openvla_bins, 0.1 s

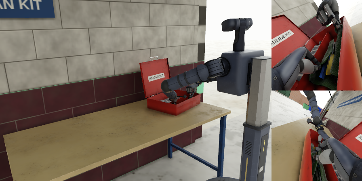R 506 56 2023, -22 97 -6, -82 -21 -53, 0, tips 15 41 125, 22 55 126, 7 45 63, -10 43 56, -22 42 51. L 359 121 2021, 12 76 64, -15 65 -74, 0, tips 15 -38 125, 16 -52 126, 7 -44 67, -10 -40 59, -21 -40 54. Base. Camera 697, -4 -97 -25

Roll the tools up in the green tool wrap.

128 128 128 128 128 128 1 128 128 128 128 128 128 128 128 128 128 128 128 128 128 128 128 128 128 128 128 128 1 128 128 128 128 128 128 128 127 128 128 127 126 128 128 128 128 128 128
